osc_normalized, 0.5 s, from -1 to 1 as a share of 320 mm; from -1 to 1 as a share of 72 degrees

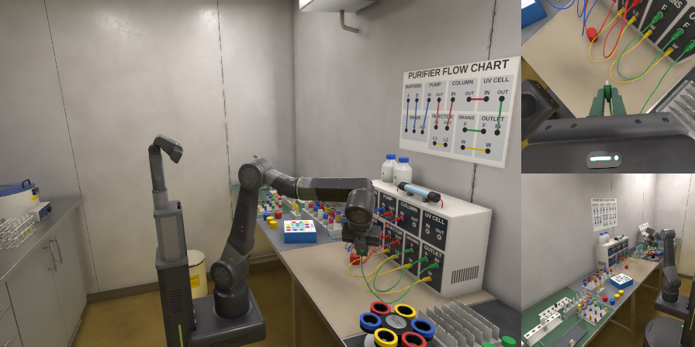R 456 -317 181, 32 38 -87, 76 -66 -1, 13. Base. Camera -108 -1119 683, 27 94 -23, 96 -28 -4

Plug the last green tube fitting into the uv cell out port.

[0.346, -0.108, 0.111, -0.001, 0.002, -0.426, 1.00, 0.000, 0.000, 0.000]
